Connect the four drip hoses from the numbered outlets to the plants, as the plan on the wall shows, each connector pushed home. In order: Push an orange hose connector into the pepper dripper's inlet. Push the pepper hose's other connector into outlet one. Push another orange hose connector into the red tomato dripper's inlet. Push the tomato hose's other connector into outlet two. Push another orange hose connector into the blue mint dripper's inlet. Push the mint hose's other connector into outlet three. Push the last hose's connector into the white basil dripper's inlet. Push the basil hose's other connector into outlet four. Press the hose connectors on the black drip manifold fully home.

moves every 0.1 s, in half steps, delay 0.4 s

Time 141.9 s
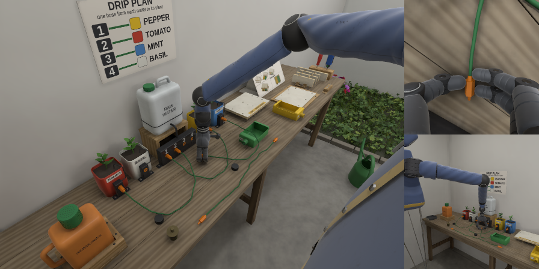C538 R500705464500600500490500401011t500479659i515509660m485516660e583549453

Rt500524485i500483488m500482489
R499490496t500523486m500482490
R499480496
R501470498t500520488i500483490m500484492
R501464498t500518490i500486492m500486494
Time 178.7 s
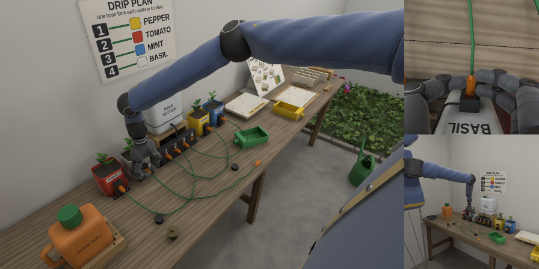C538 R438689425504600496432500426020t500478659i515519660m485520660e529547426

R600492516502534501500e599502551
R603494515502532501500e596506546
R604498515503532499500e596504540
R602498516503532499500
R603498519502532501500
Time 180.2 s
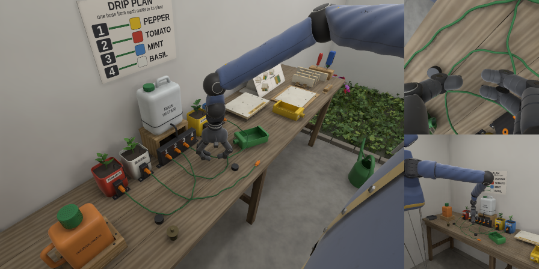C538 R518680438500600501400500509028t500474659i515525660m485525660e613543458

R598506517501532498500
R594514516500530500500e592502484
R586530513500528500500e577506483
R574542512500524500500
R553550507500520500500
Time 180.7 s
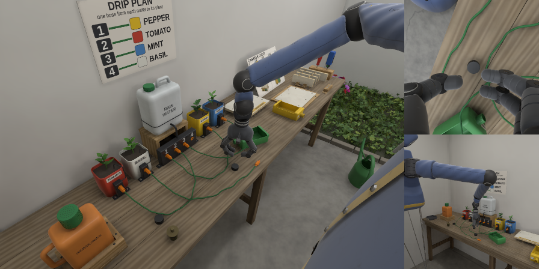C538 R545681443500600500408500539028t500474659i515525660m485525660e641542456

R534546505500514500500
R516528501
hold
hold
hold
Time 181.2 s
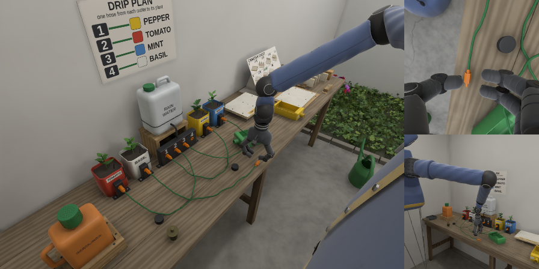C538 R565691447500600500419500559028t500474659i515525660m485525660e655546452

hold
hold
R500514500501502498500
R499532504
R497538503
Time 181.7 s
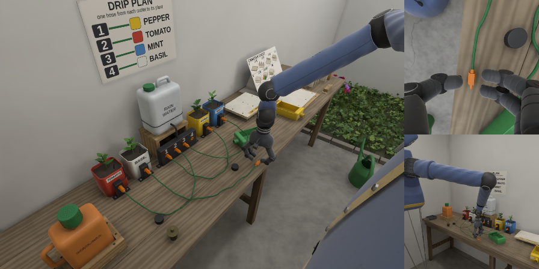C538 R566694447500600500420500560028t500474659i515525660m485525660e656546452

R500536500e487518500
R500528500e489512501
R501520498
R499510496
R499502496
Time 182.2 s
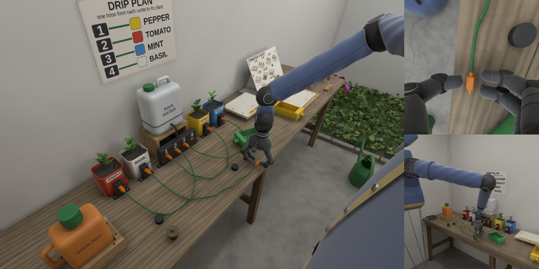C538 R566701448501600500420501560028t500474659i515525660m485525660e653550452

hold
Rt500503500i500496500m500496500
Rt500504500
Rt500504500i500496500m500496500
Rt500503500i500496500m500496500
Rt500503500i500496500m500496500
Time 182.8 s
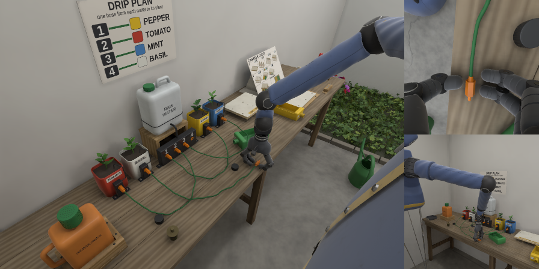C538 R566705448501600500420500560028t500474658i515525660m485525660e651552452

Rt500503500i500496500m500496500
Rt500503500i500496500m500496500
R501498498t500503501i500496501m500496501
Rt500498500i500496500m500501500
Rt500498500i500495500
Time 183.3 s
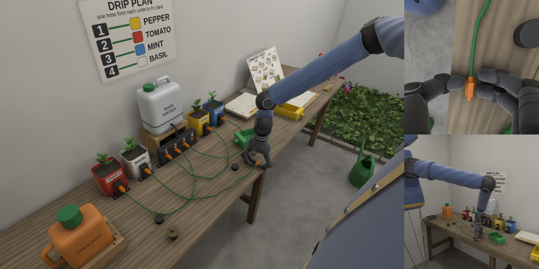C538 R566705448501600500420500560016t500479658i515518659m485518659e651552452

Ri500495500
Ri500495500
Ri500495500
Ri500495500
Rt500502500i500500499
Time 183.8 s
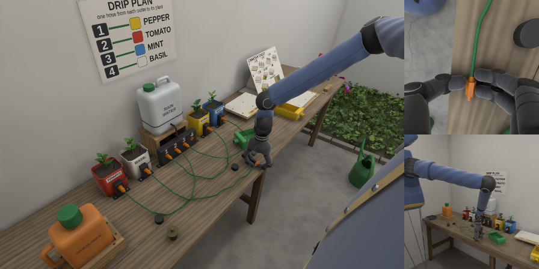C538 R566705448501600500420500560012t500480658i515512660m485517660e651552452

Rt500510496i500495497m500494498
Rt500518491i500488493m500487494
Rt500522486i500483489m500482490
Rt500518489i500484490m500485492
R501492498t500517490m500486494
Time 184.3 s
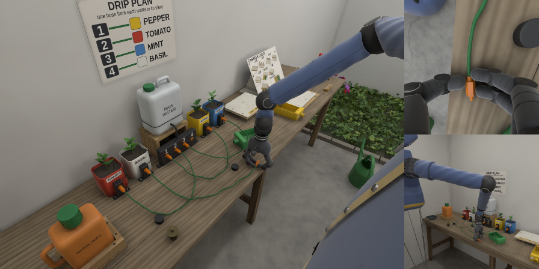C538 R566705448500600500420500560011t500479659i515508660m485518660e651552452

R501484498i500483490
R499472497i500484491
R499464497t500514492i500486492m500488495
R501464498
R501470498
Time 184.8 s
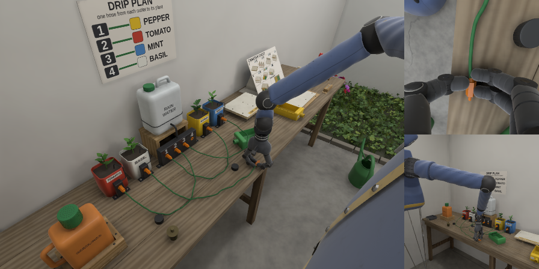C538 R566704448501600500420500560004t500485657i515508660m485514658e652551452

R499482497t500515492
R499492497
hold
hold
hold
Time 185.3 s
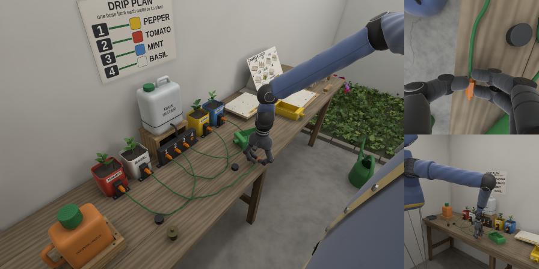C538 R566697448500600500420500560004t500485657i515508661m485514659e654548452

hold
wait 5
R489472503500496500500e499484504
R477448507499488502500e492474506
R468440508499476502500t500516490i500484490m500487493
R465448510500466500500t500515491i500485491m500487494
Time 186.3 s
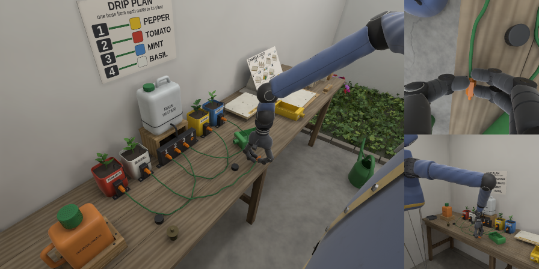C538 R566696448500600500420500560003t500485658i515508661m485514659e654548452

R465456512501462498500t500516490i500484490
R464464514501462498500t500518489i500482489m500485492
R457470515500462500500t500520487i500480488m500483491
R446474518500462500500t500521486i500480487m500482490e452486512
R436480523500462500500e437486513
